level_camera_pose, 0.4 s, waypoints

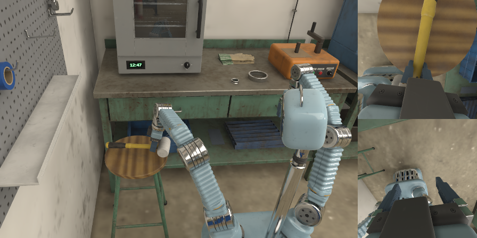R 571 731 1179, 0 100 0, 99 0 12, 94. L -89 899 1090, -20 98 2, 8 -1 100, 23. Camera 1571, 2 55 83, 100 -4 0
R643683545500600500599500512094 L478725522480598502508499600023

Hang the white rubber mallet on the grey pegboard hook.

L478706517481590539515463592000
